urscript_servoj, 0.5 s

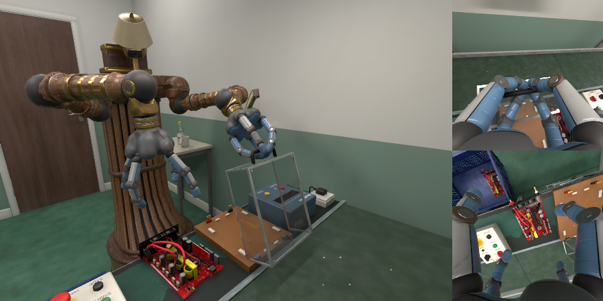R joints 37 103 -96 65 107 -87 0, 850 -301 228, 1 7 -100, 89 46 4, 195, tips 0 -121 175, 85 0 179, 0 122 173, -70 0 179. L joints 17 99 -95 73 -130 46 24, 1031 -51 325, 84 -24 -49, 21 -68 70, 3, tips 0 13 175, 10 -1 173, 0 -10 173, -13 0 175. Torso joints 194. Camera 1422 -555 500, -72 65 -26, 67 74 -2
servoj([0.6476, 1.7988, -1.6833, 1.1355, 1.8753, -1.5236, -0.0052]) # right
rq_move(0) # right
set_thumb([0.000, -0.121, 0.175]) # right
set_index([0.085, 0.000, 0.179]) # right
set_middle([0.000, 0.122, 0.173]) # right
set_ring([-0.070, 0.000, 0.179]) # right
servoj([0.3003, 1.7215, -1.6500, 1.2683, -2.2750, 0.8041, 0.4198]) # left
rq_move(252) # left
set_thumb([0.000, 0.013, 0.175]) # left
set_index([0.010, -0.001, 0.173]) # left
set_middle([0.000, -0.010, 0.173]) # left
set_ring([-0.013, 0.000, 0.175]) # left
set_torso([0.194])

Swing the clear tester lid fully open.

servoj([0.6056, 1.6947, -1.7256, 1.0550, 1.8369, -1.3913, 0.2997]) # right
set_index([0.084, 0.000, 0.179]) # right
set_middle([0.000, 0.122, 0.172]) # right
servoj([0.0973, 1.6658, -1.6443, 0.7721, -2.0998, 0.6126, 0.0822]) # left
rq_move(255) # left
set_thumb([0.000, 0.006, 0.172]) # left
set_index([0.004, 0.000, 0.170]) # left
set_middle([0.000, -0.003, 0.169]) # left
set_ring([-0.002, 0.003, 0.170]) # left
